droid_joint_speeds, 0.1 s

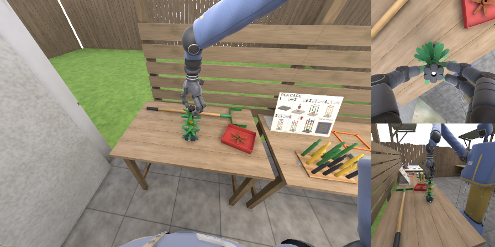R joints 132 13 -133 107 -49 31 -41, 722 -22 255, -2 0 -100, -76 -65 1, 54, tips 0 -39 163, 15 37 164, -15 38 164. Torso joints 629. Base. Head 1 43. Camera 140 -2 690, 73 2 -69, 2 -100 0

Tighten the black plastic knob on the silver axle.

[0.07, -0.03, -0.14, 0.03, 0.22, 0.04, -1.24, 0.68, 0.000, -0.010, -0.019, 0.000, 0.020, -0.001, 0.000, 0.020, -0.001, 0.003, 0.000, 0.000, 0.00, 0.00, 0.00]
